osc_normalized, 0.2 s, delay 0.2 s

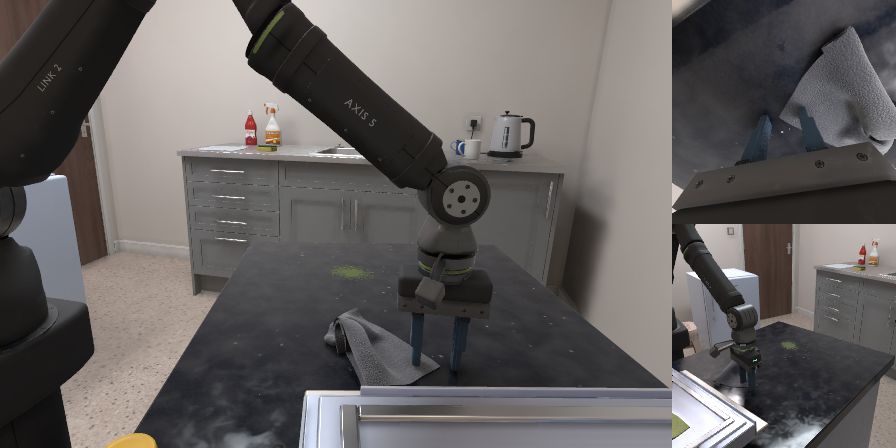R 597 152 17, 0 1 -100, -100 -9 0, 40. Camera 578 -343 329, -23 94 -27, 97 24 2

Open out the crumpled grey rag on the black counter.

[0.000, 0.001, -0.003, -0.004, -0.004, 0.000, 0.27]
